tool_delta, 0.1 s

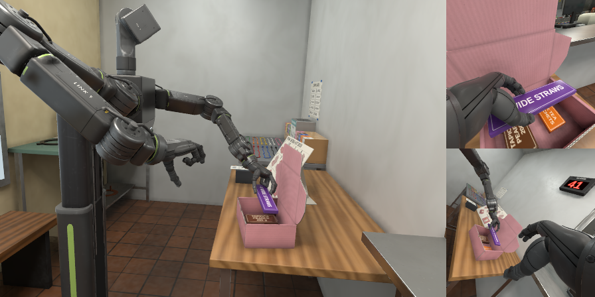R -73 186 692, 38 82 43, 54 -57 61, 67, tips 13 -1 105, 20 79 105, 5 79 106, -9 34 55, -18 33 50. L 166 358 1073, -3 83 -56, -100 0 5, 43, tips 13 -10 105, 20 -64 105, 6 -67 106, -9 -36 47, -19 -35 43. Base. Camera 503, 1 19 98, 100 -4 0

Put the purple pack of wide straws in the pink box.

R500500500t500500500m500499500r500501500l500500500 L492499510500500500485t501487498i499502500m499510498r500500500l500500500 B500500500
